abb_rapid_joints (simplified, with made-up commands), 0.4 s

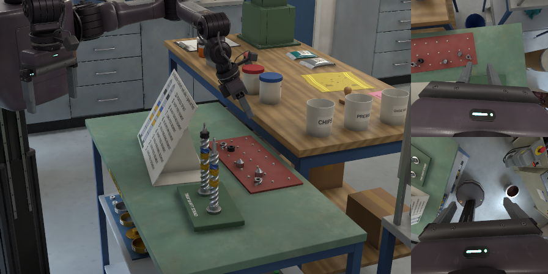R joints -19 142 48 117 -77 49 154, 396 -200 468, 0 0 -100, 0 -100 0, 110. L joints 102 68 -103 102 -78 -22 -15, 541 411 279, 37 27 -89, 68 -73 5, 34. Torso joints 826. Base. Camera 1398 -1026 924, -53 75 -40, 82 58 0
T_ROB_R: MoveAbsJ [-19.4,141.7,48.4,117.1,-77.2,49.1,154.2], v10, fine, tool0;
T_ROB_R: g_MoveTo 110.0;
T_ROB_L: MoveAbsJ [102.1,68.0,-102.6,101.9,-78.0,-21.5,-14.6], v10, fine, tool0;
T_ROB_L: g_MoveTo 34.0;
Set_torso [826.4];
Set_base [0.0,0.0,0.0];

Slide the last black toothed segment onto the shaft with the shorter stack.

T_ROB_L: MoveAbsJ [97.6,66.3,-103.0,89.4,-77.0,-19.7,-7.4], v200, fine, tool0;
Set_base [0.1,0.0,0.0];
